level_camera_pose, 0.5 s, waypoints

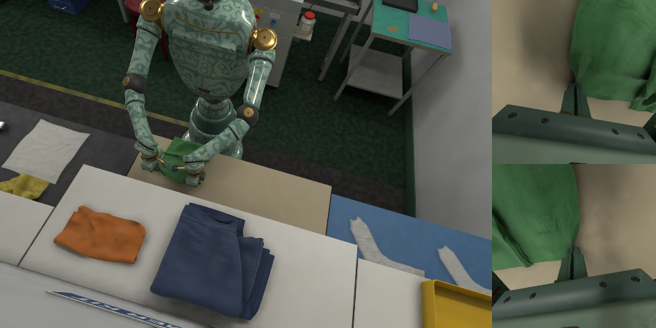R -303 1184 565, 1 100 -1, -32 0 -95, 3. L -110 1184 501, 0 100 0, 27 0 96, 3. Base. Camera 1198, 9 89 46, 99 -10 0
R424796391501600499468500405003 L472796375500600500527500596003 B500500500

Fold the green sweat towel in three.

R424787391500600500468500405001 L473788376500600500527500596001
